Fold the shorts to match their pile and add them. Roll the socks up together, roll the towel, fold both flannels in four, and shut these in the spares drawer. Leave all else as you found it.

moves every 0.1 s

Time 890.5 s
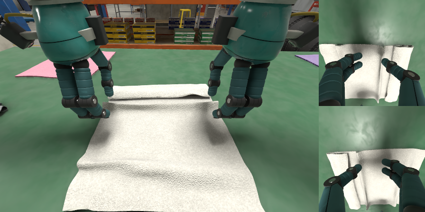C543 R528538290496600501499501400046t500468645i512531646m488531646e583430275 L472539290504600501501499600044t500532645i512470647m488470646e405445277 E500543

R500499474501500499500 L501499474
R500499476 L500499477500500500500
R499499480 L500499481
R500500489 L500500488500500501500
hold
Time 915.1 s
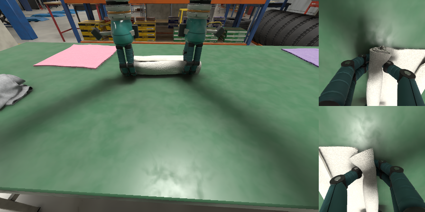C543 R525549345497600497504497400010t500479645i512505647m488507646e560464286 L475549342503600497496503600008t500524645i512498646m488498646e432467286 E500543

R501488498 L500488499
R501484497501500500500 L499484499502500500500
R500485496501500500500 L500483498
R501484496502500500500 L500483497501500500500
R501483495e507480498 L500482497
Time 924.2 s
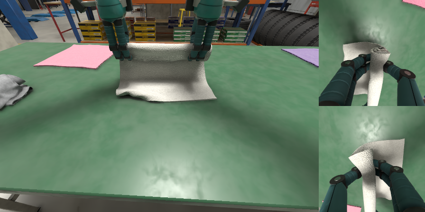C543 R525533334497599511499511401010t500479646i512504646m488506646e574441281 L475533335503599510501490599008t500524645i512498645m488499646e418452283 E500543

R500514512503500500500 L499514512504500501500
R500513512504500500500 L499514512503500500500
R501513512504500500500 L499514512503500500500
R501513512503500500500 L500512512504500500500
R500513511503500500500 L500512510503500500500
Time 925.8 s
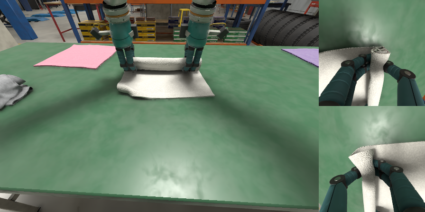C543 R525548347497598522499522402009t500478646i512504646m488506645e568454285 L475548348503598521501478598007t500524645i512499645m488500645e425463285 E500543

R500499501498500500500t500514494i500496497m500497498 L500499501498499500500t500486495i500501498m500502497
R500499500496500500500t500494499i500520501m500520502 L500498501495499500500t500505500i500480503m500477502
R500500499495500500500t500480500i500535501m500533502 L500499500495500500500t500519500i500466502m500463501
R500500499496500500500t500477500i500532501m500531501 L500500498496501500500t500522500i500461501m500466501
R500500498497500500500t500479500i500526500m500527499 L501500497497501500500t500519500i500471499m500474499
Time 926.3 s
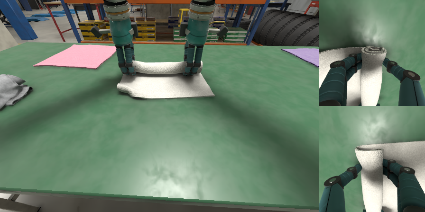C543 R525548347497599515499515401051t500463646i512530647m488531648e567457285 L475548347503599515501485599049t500537646i512471647m488470647e427465286 E500543

R500499497497500500500t500491500m500513499 L501500497498500500500t500508500i500485499m500486499
R500500496497500500500t500498500i500506499m500505499 L501500497498500500500t500502500
R500500497 L500500497498500500500t500499500i500499500m500498500
R500500497498500500500t500502500 L500500496498500500500
R500499497498500500500t500501500 L500499496498500500500
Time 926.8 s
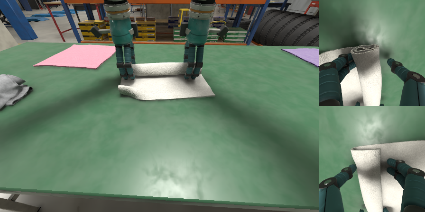C543 R526547345497599510499510401071t500455646i512543646m488543646e567457285 L475548345503599511501489599070t500545645i512457646m488457647e427465286 E500543

R499500497498500500500 L500499497498500500500
R500500497498500500500 L500499498497500500500
R500500497497500500500 L500500498497500500500
R500499498497500500500 L500500498497500500500
R500499499497500500500 L500499499497500500500
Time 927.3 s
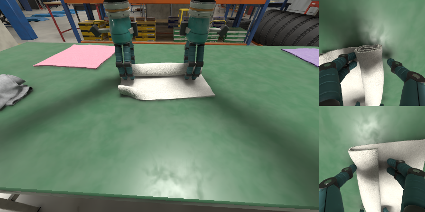C543 R525547344497600506499506400070t500455646i512543646m488543646e566458285 L475547344503600506501494600070t500544645i512457646m488457647e428465286 E500543

R500498500497500500500 L500499499497500500500
R499498501497500500500 L500498501498500500500
R500496502498500500500 L500496503498500500500
R500492503498500500500 L500492503498500500500
R500488503 L501488503498500500500
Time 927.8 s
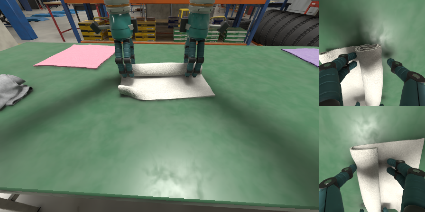C543 R525545344497600501499501400070t500455646i512543646m488543646e564459286 L475545344503600501501499600070t500544645i512457646m488457647e431466286 E500543

R500485502 L500484502
R501483500 L500483500
R500483497 L499483497
R500485495 L500485495
R500491496 L500491497
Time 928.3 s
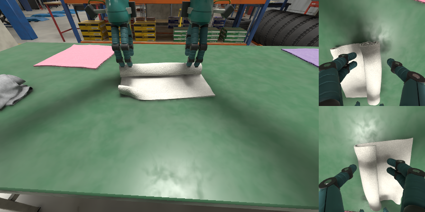C543 R525536344497600501499501400070t500455646i512543646m488543646e566453285 L475536344503600500501500600070t500544645i512457646m488457647e429461286 E500543

hold
hold
L500500500
Rt500504500i500496500m500496500 L500499498t500496500i500504500m500504500
R501498495t500511500i500489500m500489500 L500498492t500492500i500507500m500506500
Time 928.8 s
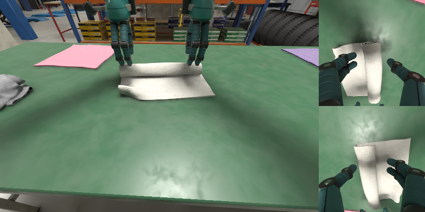C543 R525536343497600501499501400069t500456646i512542646m488543646e566453285 L475536343503600500501500600069t500544645i512457646m488458647e429460286 E500543

R502497489t500506500i500495500m500495500 L500497485501500500500t500493500i500505500m500505500
R504497484501500500500t500502500 L500496480t500498500
R504498482t500502500i500499500m500499500 L500496478501500500500t500495500i500505500m500505500
R505498480t500511498i500491499m500491499 L500498477t500495500m500505500e485487496
R506500479500500500500t500503500i500497500m500497500e514485495 L501500475i500505500m500505500
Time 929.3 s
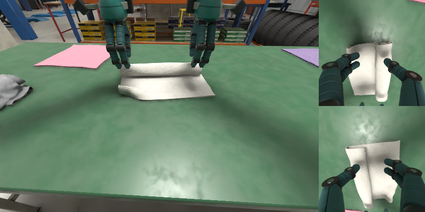C543 R527534335497600502499502400053t500465645i512535646m488535646e574446283 L475534333503600502501498600053t500535645i512465647m488465647e420454284 E500543

R506502478t500506499i500495500m500495500 L502502475500500500500t500493499i500506499m500506499
R506503477t500498501i500501501m500500501 L503502476t500485497i500512498m500512498
R506505477 L503504477t500501500i500501500m500501500
R506506478i500501500 L504506478t500504501
R506506479 L504507481
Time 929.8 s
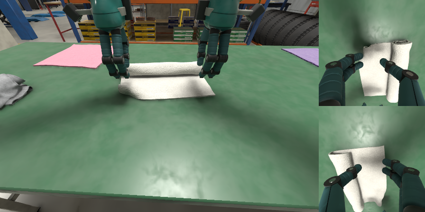C543 R530536322497600502499502400048t500467646i512532647m488532647e581440280 L477536319503600502501498600041t500529645i512471646m488471646e415451282 E500543

R506506482 L504507484
R503504490 L502504491
L500501497t500501500m500499500
hold
hold
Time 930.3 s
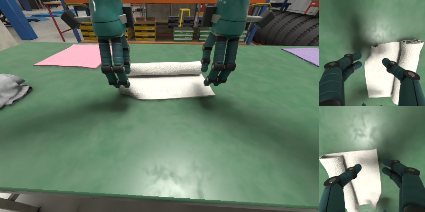C543 R532538317497600502499502400048t500467646i512532646m488532647e583439279 L477538315503600502501498600047t500533645i512469646m488468646e414451282 E500543

R500500499 L500500499
R500500498 L500500498 B501500500
R500500496 L500500496 B504500500
R499500494 L500500494 B506500500
R499500493 L500501493 B508499500
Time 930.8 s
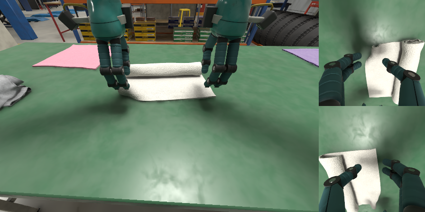C543 R531538315497600502499502400048t500467646i512532646m488532647e583439278 L477538313503600502501498600047t500533645i512469646m488468646e414451281 E500543

R500500490 L499500491 B510499500
R500500488 L499499488 B512499500
R500500487 L499500486 B514500500
R499500486 L499501486 B515500499
R499500486 L499500486 B515499499
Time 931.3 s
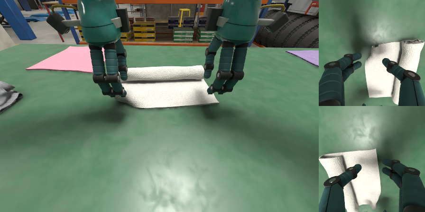C543 R531538308497600502499502400048t500467646i512532646m488532647e585436276 L477538305503600502501498600047t500533645i512469646m488468646e411450280 E500543

R499500485 L499500485 B515499500
R500500485 L500500485 B514499500
R499500486e499493498 L499500486 B514499500
R499500488 L499500488 B513499500
R499500489 L500500489e499495498 B511500500
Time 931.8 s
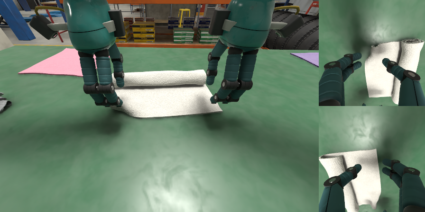C543 R530538300497600502499502400048t500467646i512532646m488532647e585433275 L476538298503600502501498600047t500533645i512469646m488468646e409448279 E500543

R500500490 L500500490 B509500500
R500499492 L500499492 B507499500
R500501495 L499501494 B505499500
R500500497
hold
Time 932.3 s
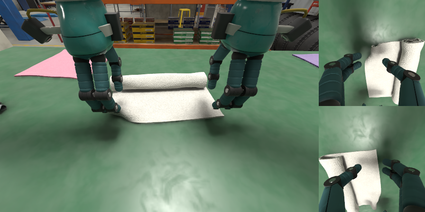C543 R530538297497600502499502400048t500467646i512532646m488532647e585433275 L476538295503600502501498600047t500533645i512469646m488468646e409448279 E500543

hold
hold
hold
hold
R499504500500498500500t500502500i500499500m500498500 L502504499500498500500t500498500i500501500m500501500
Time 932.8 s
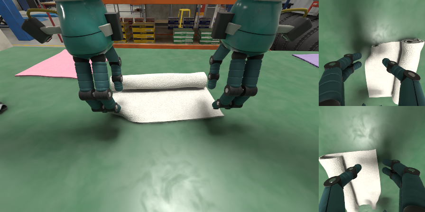C543 R530538297497600502500502400048t500467646i512532646m488532647e585433275 L476538295503600502500498600047t500533645i512469646m488468646e409448279 E500543

R498508499501496500500t500506499i500496500m500495499 L504507497501496500500t500493499i500504500m500505500
R498510498501496500500t500502500i500499500m500498500 L504510497501495500500t500497500i500502500m500502500
R498511498501495500500t500506499i500495499m500495499 L504511498501495500500t500493498i500506499m500506499
R499512499500496500500t500499500i500499500m500501500 L503512498500496500500t500502500i500499500m500499500
R499513500500497500500m500501500 L501513499500498500500i500499500m500499500
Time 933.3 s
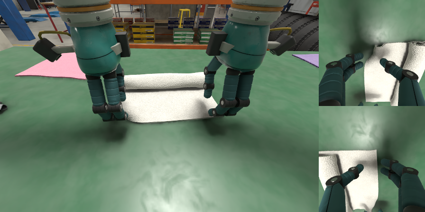C543 R529544297497600503508503400040t500472645i512529646m488528646e584436277 L478544294502600503492497600038t500528644i512472646m488472646e411451281 E500543

R500513500 L500513500500499500500
R500512500 L500512500
R500510500 L500511500
R500509500 L500510500
R500506500 L500506500
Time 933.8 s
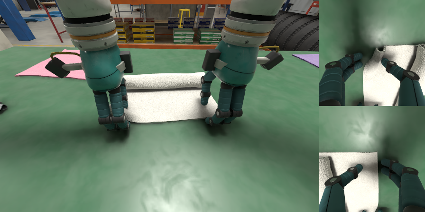C543 R529550297497600503508503400042t500470645i512529646m488529646e582440279 L478550294502600503492497600042t500530645i512471646m488471646e412456282 E500543

hold
R500501500 Lt500500501
Ri500501500
Rt500503500i500496500m500496500 Lt500497501i500503501m500504501
R500501502t500504500m500495500 L500501501t500495500i500504500m500504500
R500501503501500500500t500504500 L499501503501500500500t500495500m500505500
R500501503t500504500i500496500m500495500 L499501504t500494500i500505500m500506500
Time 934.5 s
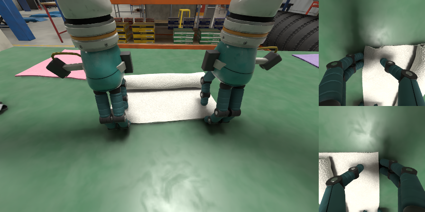C543 R529550297497600504508504400036t500473645i512526646m488525646e582441279 L478550294502600504492496600036t500527646i512473646m488474647e412456282 E500543

R500501503t500504500i500496500m500495500 L499501503t500495500
R500501504t500504500 L500501503t500495500i500504501m500505500
R500501504501500500500t500504500i500496500m500495500 L500501503501500500500t500495500i500504501m500505500
R500501503t500504500i500496500m500495500 L500501503t500495500i500505500m500505500
R500501503501500500500t500504500 L499502504t500495500i500505500m500505500
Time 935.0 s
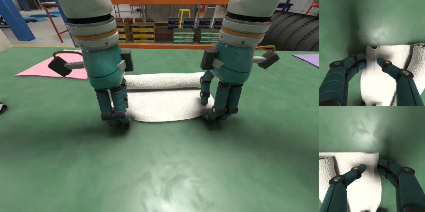C543 R529550299497600505509505400025t500479645i512522646m488519646e582441280 L478550296502600505492495600023t500520646i512478647m488481647e412456282 E500543

R500501504i500496500m500495500 L499502504501500500500t500495500i500505500m500505500
R500500504501500501500t500503501m500495500 L499501503502500500500t500495500i500505500m500506500
R499500503502500501500t500503501i500497501 L499501503502500500500t500495500i500505500m500506500
R499501503502500500500t500503501i500497501m500495500 L499501504502500500500t500495500i500505500m500506500
R500501503502500500500t500504500i500496500m500495500 L499501503502500500500t500495500i500504500m500506500
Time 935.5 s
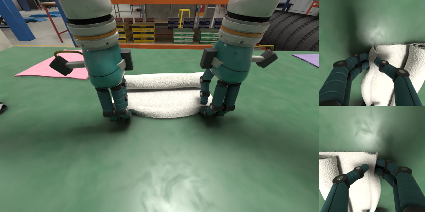C543 R529550301496600507508508401014t500484645i512517646m488513647e582441280 L478550298502600508492492599009t500513645i512485646m488488647e412456282 E500543

R500501503502500500500t500505500i500496500m500495500 L500501503502500500500t500495500i500504500m500506499
R500501502502500500500t500505500i500496500m500495500 L500501502t500495500i500505500m500507499
R500500501t500505500i500496500m500495500 Lt500494500m500507499
Rt500505500i500496501m500494500 Lt500499499i500505500m500507499
Rt500506499i500496500m500494499 Li500506500m500503499
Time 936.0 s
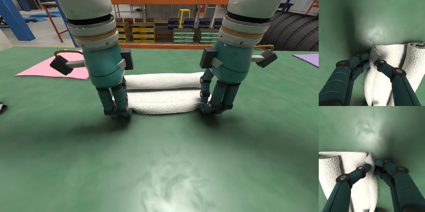C543 R529550302496599510508510401005t500489646i512512647m488508648e581440279 L478550298502599510492490599004t500510647i512488647m488491648e412455282 E500543

Rt500501499i500495500m500493499 Li500507499
Ri500494500m500495499 Li500507499
Ri500494500m500497499 L499501501t500498499i500507499
Ri500494499
Ri500493499 Li500507499
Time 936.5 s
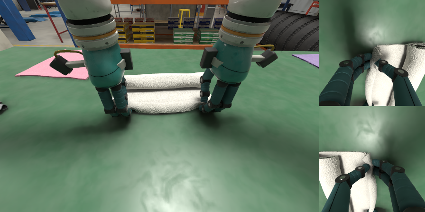C543 R529550301496599510508510401004t500487646i512508647m488506648e581440279 L478550298502599510492490599004t500513646i512493648m488491648e412455282 E500543

Ri500493499 Li500503499m500504499
Ri500496499m500497499 Lt500488495i500509496m500510496
Rt500512495i500492496m500490496 Lt500480490i500515492m500517492
Rt500520490i500486492m500484492 L500501500t500474486i500520489m500520489
Rt500526486i500481489m500479489
Ri500482490 Li500519490
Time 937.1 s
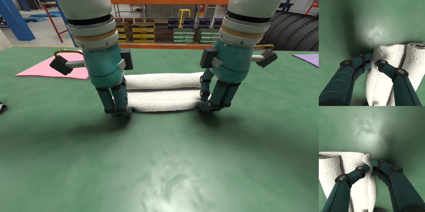C543 R529550302496599510508510401000t500487646i512504646m488505647e582440279 L478550299502599510492490599001t500512646i512494647m488494647e412455282 E500543

hold
Lm500518491
R500500500
R500497502498500500500 L500497501499500500500
R501493504497500500500e500496499 L500493502497500500500e501493500
R501491505496500500500e500495498 L499491504496500500500
R500490505495500500500 L499490505495500499500
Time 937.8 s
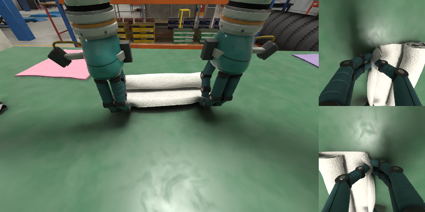C543 R529547303496600505509505401000t500487646i512504646m488505647e582439279 L478547299503600505492495600001t500512646i512494647m488494647e412453281 E500543

R500489506495501500500 L499489505495500499500
R501490506494501500500 L499490505495500499500
R500489507495500500500 L500489506496500499500
R500489507496500500500 L499489507496500500500
R499489508497500500500 L498489508497500500500
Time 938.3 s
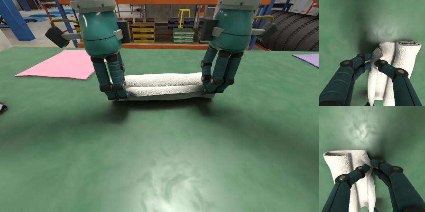C543 R529541306496600496508496400000t500488646i512504646m488505647e583439278 L477541303504600497492503600001t500512646i512494647m488494647e411452281 E500543

R498489510498500500500 L499489509497500499500
R498490511498500499500 L499489510
R499490511497500499500 L498490512498500500500
R498490512497500500500 L498490513497500500500
R498491513497500500500 L499491513496500500500
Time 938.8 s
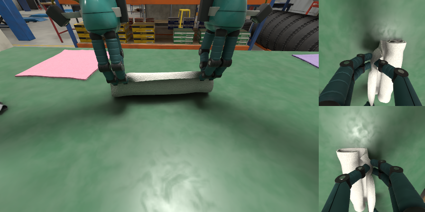C543 R528535313497600491508491401000t500488646i512504646m488505647e582440279 L477535309505600492492509599001t500512645i512494647m488494647e412451281 E500543

R498492513497500500500 L498492513496500500500
R498492514496500499500 L498493514496500500500
R498494515496500499500 L498495515496500500500
R497496515496500500500 L498496515496500500500
R498499515496500500500 L498499515496500500500
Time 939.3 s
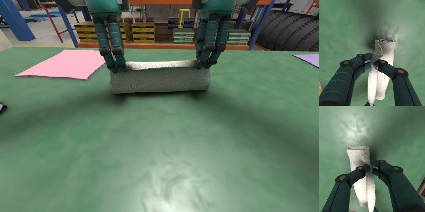C543 R527531320497599483508484402000t500488645i512504646m488505647e577443281 L476532316505599484492517598001t500512645i512493647m488494647e415452282 E500543

R498501516495500499500 L498501515496500499500
R498504516495500499500 L498503515495500499500
R498505515495500499500 L497505515495500500500
R498506514495500499500 L498506514495500500500
R498506513496500500500 L499506513496500500500
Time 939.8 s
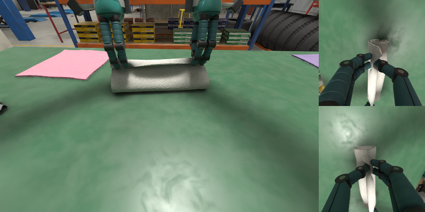C543 R526533328498596473508474404000t500488645i512504646m488505647e566452285 L475534324506596474492526596001t500511645i512493647m488494647e423458285 E500543

R499507511496500500500 L499508512496500500500
R499508510496500499500 L499509511496500500500
R499510509496500499500 L499509509496500500500
R499509507497500500500 L499509506496500500500
R499510505497500500500 L499510504497500500500
